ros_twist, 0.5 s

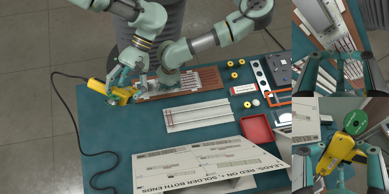R 545 -163 249, 63 -53 -57, -65 -76 0, 63, tips 0 -42 146, 33 19 146, -34 20 146. L 443 18 21, 0 0 -100, -100 0 0, 0, tips 0 8 132, 7 -4 132, -7 -4 132. Base. Camera 859 -129 951, -38 5 -92, 18 98 -2

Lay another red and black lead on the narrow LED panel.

right_twist: {linear: {x: 0.000, y: 0.000, z: 0.000}, angular: {x: 0.00, y: 0.00, z: 0.00}}
right_gripper: {position: 0.049}
right_thumb: {thumb_x: 0.000, thumb_y: 0.000, thumb_z: 0.000}
right_index: {index_x: 0.000, index_y: 0.000, index_z: 0.000}
right_middle: {middle_x: 0.000, middle_y: 0.000, middle_z: 0.000}
left_twist: {linear: {x: 0.000, y: -0.001, z: -0.021}, angular: {x: 0.00, y: 0.00, z: -0.01}}
left_gripper: {position: 0.000}
left_thumb: {thumb_x: 0.000, thumb_y: 0.000, thumb_z: 0.000}
left_index: {index_x: 0.000, index_y: 0.000, index_z: 0.000}
left_middle: {middle_x: 0.000, middle_y: 0.000, middle_z: 0.000}
cmd_vel: {linear: {x: 0.000, y: 0.000}, angular: {z: 0.000}}
